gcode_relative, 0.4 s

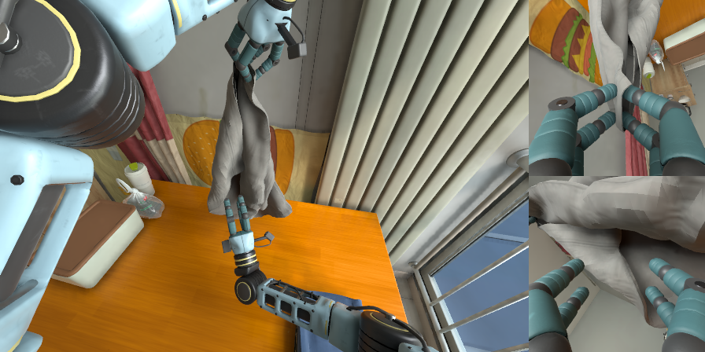R 504 152 321, 74 35 57, 52 24 -82, 70, tips 19 -43 131, 19 43 131, -19 43 131, -19 -42 131. L 581 107 656, 40 43 -81, -74 67 0, 0, tips 18 10 129, 19 -6 128, -19 -8 129, -19 8 129. Base. Head 8 40. Camera 139 12 748, 76 11 -64, 14 -99 0

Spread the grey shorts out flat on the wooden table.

T1 G91 G1 X22.3 Y8.6 Z6.5 A0.0 B0.0 C0.0 S70.6
T1 M100 (ring) 0.0 -1.0 0.0
T2 G91 G1 X0.0 Y0.0 Z0.0 A0.0 B0.0 C0.0 S0.0
